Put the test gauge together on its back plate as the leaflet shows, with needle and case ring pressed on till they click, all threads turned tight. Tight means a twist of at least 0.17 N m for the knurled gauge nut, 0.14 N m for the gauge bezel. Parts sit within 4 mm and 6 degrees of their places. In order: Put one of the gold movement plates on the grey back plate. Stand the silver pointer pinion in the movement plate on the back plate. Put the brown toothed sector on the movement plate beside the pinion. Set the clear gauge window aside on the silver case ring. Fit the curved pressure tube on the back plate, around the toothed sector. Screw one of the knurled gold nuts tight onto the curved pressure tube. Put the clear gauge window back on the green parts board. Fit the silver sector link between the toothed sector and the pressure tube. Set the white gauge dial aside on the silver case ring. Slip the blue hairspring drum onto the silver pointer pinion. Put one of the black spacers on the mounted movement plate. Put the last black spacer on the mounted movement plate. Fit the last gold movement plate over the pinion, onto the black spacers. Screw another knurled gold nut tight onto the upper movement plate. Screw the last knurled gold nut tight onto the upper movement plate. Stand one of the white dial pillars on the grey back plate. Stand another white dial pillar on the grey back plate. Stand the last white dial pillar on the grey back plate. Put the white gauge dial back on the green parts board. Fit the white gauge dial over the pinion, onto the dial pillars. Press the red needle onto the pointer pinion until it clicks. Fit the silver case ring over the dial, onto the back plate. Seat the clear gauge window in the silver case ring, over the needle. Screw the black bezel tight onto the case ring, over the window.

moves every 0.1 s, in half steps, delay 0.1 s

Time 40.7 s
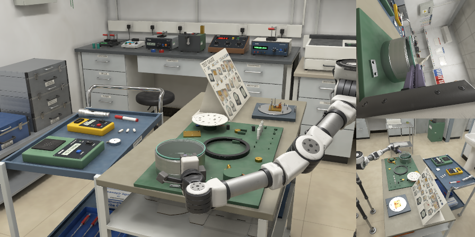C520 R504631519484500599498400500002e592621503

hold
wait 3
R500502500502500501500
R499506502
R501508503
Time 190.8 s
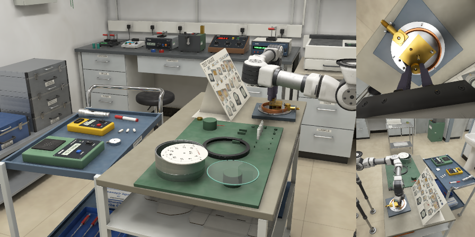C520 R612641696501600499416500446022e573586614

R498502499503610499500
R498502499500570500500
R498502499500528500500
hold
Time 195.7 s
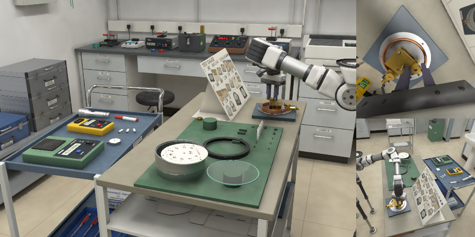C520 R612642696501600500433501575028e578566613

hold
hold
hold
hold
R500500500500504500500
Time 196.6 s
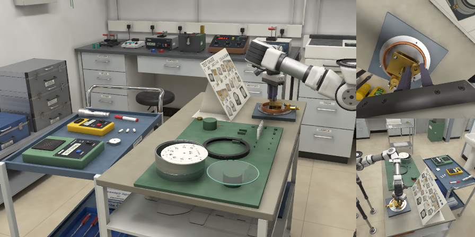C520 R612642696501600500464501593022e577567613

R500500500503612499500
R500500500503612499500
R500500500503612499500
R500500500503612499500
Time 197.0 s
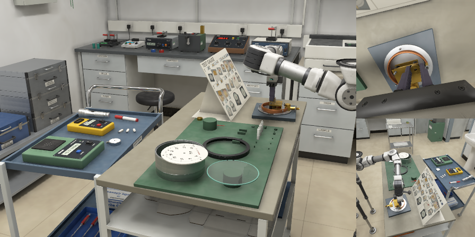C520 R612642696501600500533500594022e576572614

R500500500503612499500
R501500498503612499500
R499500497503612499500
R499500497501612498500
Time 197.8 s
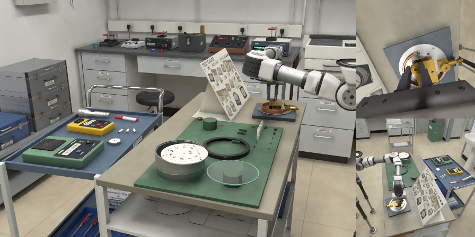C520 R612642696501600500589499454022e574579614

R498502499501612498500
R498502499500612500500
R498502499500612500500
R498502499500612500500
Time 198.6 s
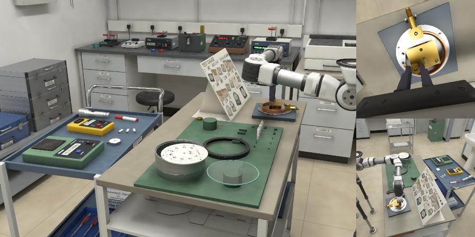C520 R612642696501600499451500413022e574584614

R498502499502612501500
R498502499502612501500
R498502499502612501500
R498502499501610498500
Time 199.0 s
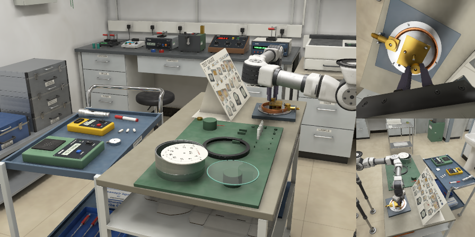C520 R612642696501600500403500474022e573585614

R498502499500576500500
R498502499500534500500
hold
hold
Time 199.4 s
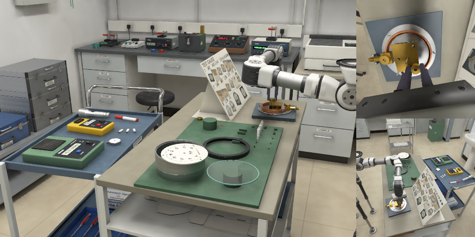C520 R612642696501600500402501519022e573586614

R498502499500498500510
R498502499500498500506
hold
hold
hold
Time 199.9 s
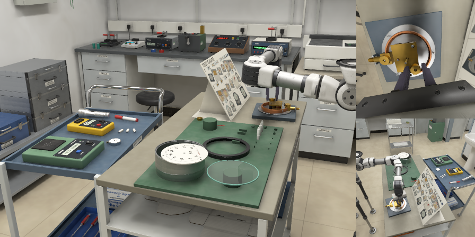C520 R612642696501600499402501518031e573586614

hold
R500500500500498500500e501508503
R500500500500466500500
R500500500500424500500
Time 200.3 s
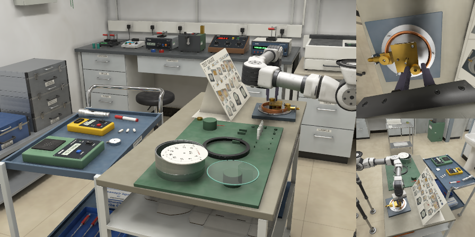C520 R612642696501600500401501516028e573587614

R500498500500396500500
R500500500500390500500
R500500500498390499500
R500500500498390499500
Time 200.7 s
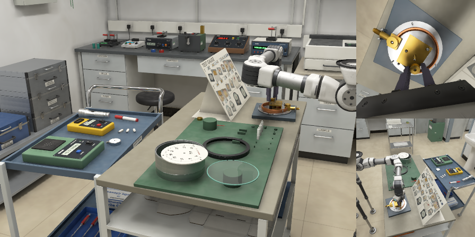C520 R612642696501600500415501447028e573586614

R500500500497390501500
R500500500497392501500
R500500500500392500500e500496500
R500500500500390500500
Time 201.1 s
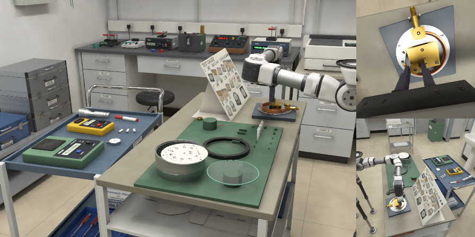C520 R612642696501600499478499403028e574584614

R500500500498390499500
R502500501498390499500
R502500501500390500500
R500500500499390502500
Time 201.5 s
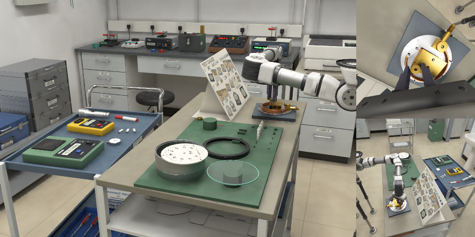C520 R612642696502600499553498415028e574582614

R498500499497390501500
R500500500498390499500e500496500
R500500500500390500500
R500500500500392500500
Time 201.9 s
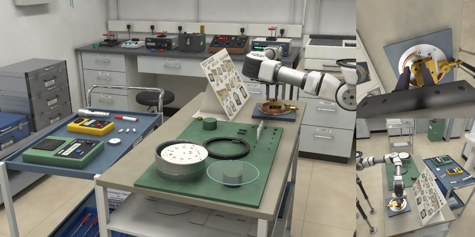C520 R612642696502600499598498478028e574580614

R500500500500392500500
R500500500497390501500
R500500500497390501500
R502500501498390499500
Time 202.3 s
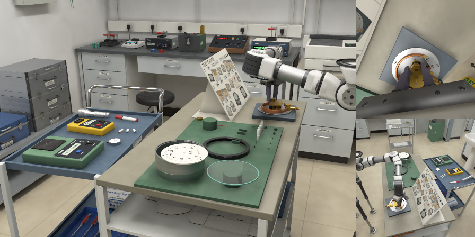C520 R612642696502600500589499545028e574577613

R500500500500390500500
R500500500499390502500
R500498500497390501500
R500500500498392499500
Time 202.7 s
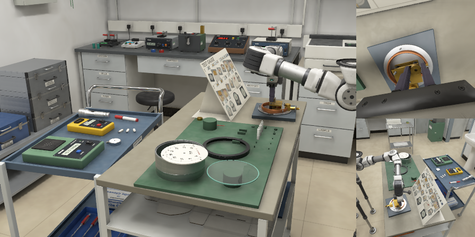C520 R612642696501600500522500598028e575573613

R500500500500392500500
R500500500500394500500
R500500500500424500500
R500500500
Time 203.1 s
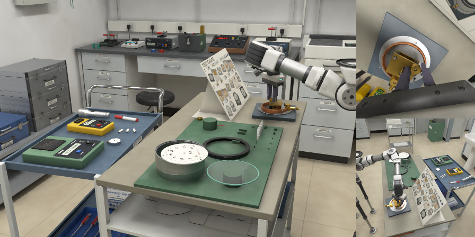C520 R612642696501600501449500586028e577568613

R500500500498494499500
R500500500498500499472
hold
hold
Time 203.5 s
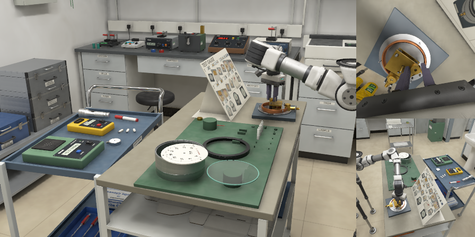C520 R612642696501600500443501582028e577568613

hold
hold
hold
R500500500502504501500
R500500500502538501500
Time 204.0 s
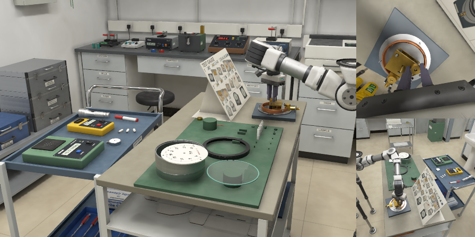C520 R612642696501600500443501582022e577568613

R500500500502582501500
R500500500502608501500
R500500500503614499500
R500500500503616499500
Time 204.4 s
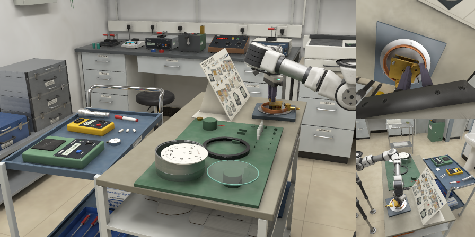C520 R612642696501600500488500599022e576570614

R500500500503616499500
R501500498503618499500
R501500498503618499500
R501500498503616499500
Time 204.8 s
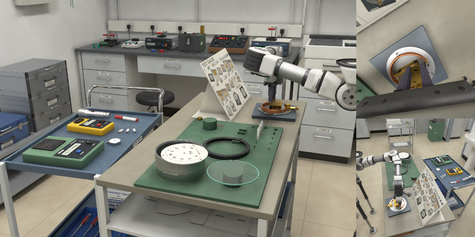C520 R612642696501600499565500576022e575574614

R501500498503616499500
R499500497501616498500
R499500497501616498500
R499500497501616498500
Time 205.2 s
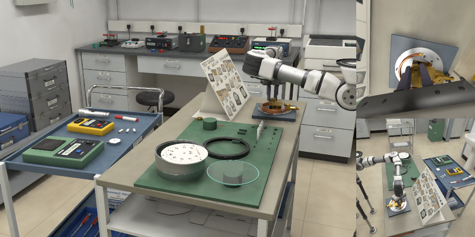C520 R612642696501600500600499503022e574578614

R499500497501618498500
R499500497501618498500
R499500497501616498500
R497500497501616498500
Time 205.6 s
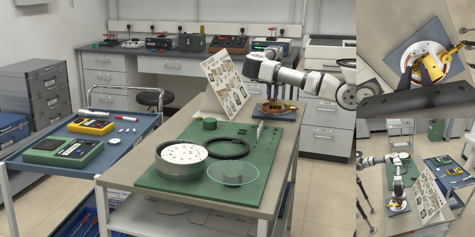C520 R612642696501600500569499427022e574581614

R496500498501616498500
R496500498500616500500
R496500498500616500500
R496500498502616501500
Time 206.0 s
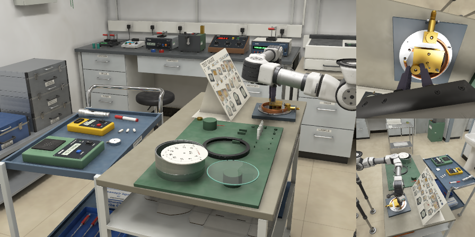C520 R612642696501600499493499400022e574583614

R496500498502616501500
R496500498503616499500
R496500498503616499500
R498500499503616499500
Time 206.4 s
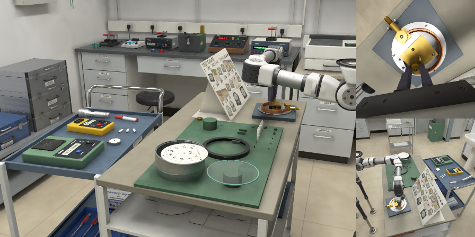C520 R612642696501600499421500438022e573585614

R497500501502614501500
R497500501502580501500
R498500499500536500500
Re500508500
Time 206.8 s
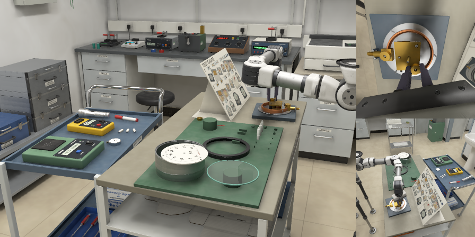C520 R612642696501600499400501508022e573586614

hold
hold
R498500499500498500510
R498500499500498500506
hold
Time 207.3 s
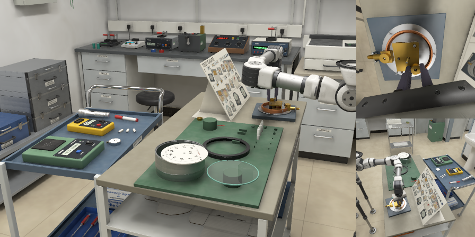C520 R612642696501600499401501511022e573588614

hold
R498500499500496500500
R500500500500464500500
R500500500500424500500
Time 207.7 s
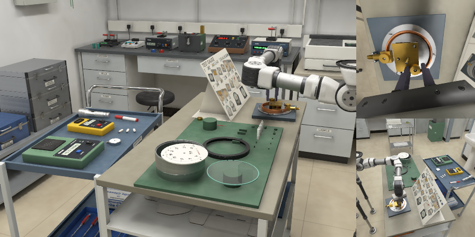C520 R612642696501600499401501511028e573588614

R502500501500398500500
R500500500500390500500
R500500500498390499500
R500500500498390499500
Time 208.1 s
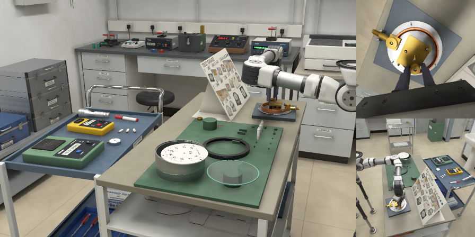C520 R612642696501600500414500449028e573586614

R502500501497390501500
R500500500499390502500
R500500500500392500500
R500500500500392500500e499498497
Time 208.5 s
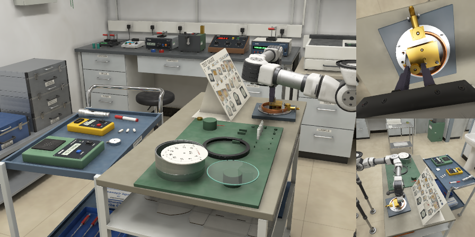C520 R612642696501600499476499403028e574583614

R500500500498390499500
R502500501498390499500
R500500500498390499500
R500500500499390502500
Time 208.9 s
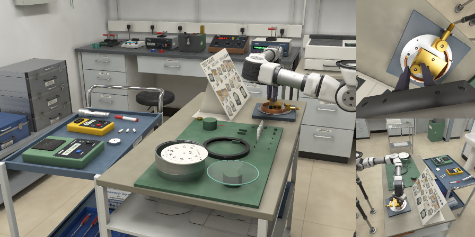C520 R612642696501600499543499410028e574582614

R500500500499390502500
R502500501500392500500
R500500500500390500500
R500500500498390499500
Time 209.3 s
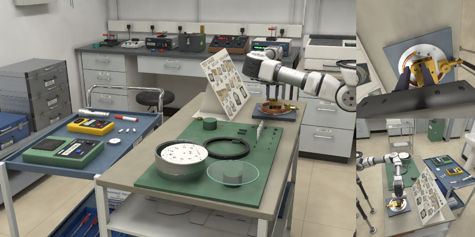C520 R612642696501600500597499475028e574579614

R500500500498390499500
R500500500500394500500
R501500498499426502500
R500500500498468499500
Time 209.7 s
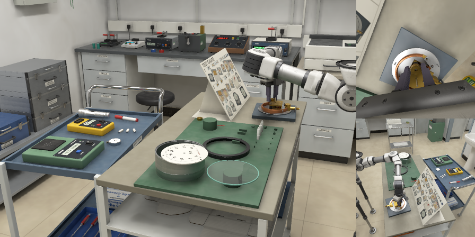C520 R612642696502600500586498551028e575576613

hold
R500500500500500500472
R500500500
hold
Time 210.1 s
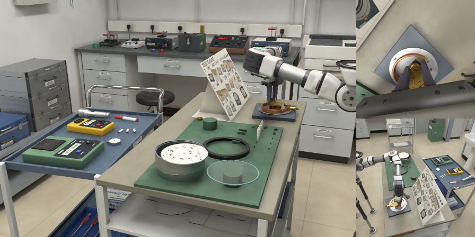C520 R612642696502600500578499563028e575575613

hold
hold
hold
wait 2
R498500499500540500500
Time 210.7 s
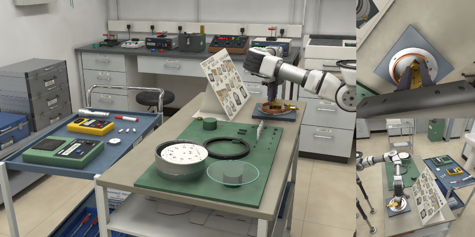C520 R612642696502600500578499563022e575575613

R498500499502582501500
R498500499503602499500
R498500499503602499500
R498500499501602498500
